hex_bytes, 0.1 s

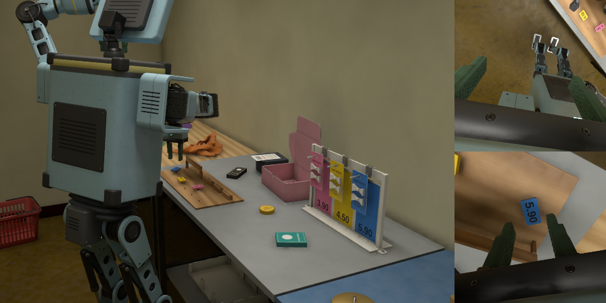R -230 668 2161, 1 100 -1, -88 1 48, 42. L -455 189 2078, 0 100 0, 84 0 -54, 110. Base. Camera 747, 0 28 96, 100 0 0

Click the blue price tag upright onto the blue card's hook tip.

7F27FE88D7E47FE7E09D1800800800800800800000800800800
